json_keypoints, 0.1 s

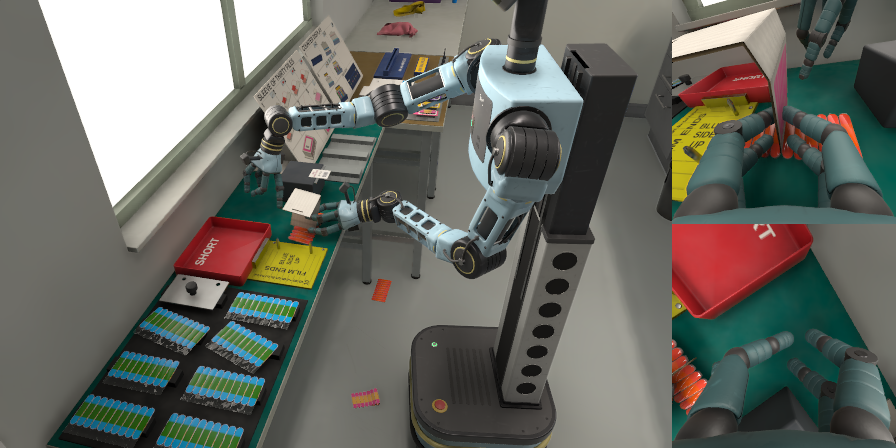R 680 -117 871, 32 17 -93, 72 -68 12, 12, tips 18 2 126, 19 30 131, -19 11 131, -19 -73 128. L 521 -40 835, 97 0 -24, -5 -98 -17, 0, tips 19 3 129, 19 -8 130, -19 -20 131, -19 11 131. Base. Camera 335 1083 1675, 9 -79 -60, -100 -8 -3
{"right": {"points": [641.7, -137.3, 982.8, 668.3, -106.0, 869.0, 691.1, -127.6, 872.8], "thumb": [18.3, 2.2, 126.1], "index": [18.6, 30.1, 131.4], "middle": [-18.6, 11.4, 131.1], "ring": [-18.6, -72.8, 128.1]}, "left": {"points": [404.6, -39.2, 863.6, 520.6, -49.4, 833.0, 521.5, -29.7, 836.5], "thumb": [19.0, 3.3, 128.9], "index": [18.6, -7.9, 129.9], "middle": [-18.6, -19.8, 130.7], "ring": [-18.6, 11.2, 130.8]}, "base": [0.0, 0.0, 0.000]}

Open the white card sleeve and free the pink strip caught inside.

{"right": {"points": [639.8, -136.1, 981.3, 666.3, -104.8, 867.5, 689.1, -126.1, 871.2], "thumb": [18.2, 2.4, 126.0], "index": [18.6, 30.2, 131.4], "middle": [-18.6, 11.4, 131.2], "ring": [-18.6, -73.8, 127.6]}, "left": {"points": [405.8, -38.9, 865.1, 521.3, -48.9, 832.5, 522.3, -29.3, 836.1], "thumb": [18.1, -19.1, 115.2], "index": [18.6, 30.4, 97.1], "middle": [-18.6, -20.0, 130.6], "ring": [-18.6, 11.5, 130.9]}, "base": [-0.1, 0.0, 0.000]}
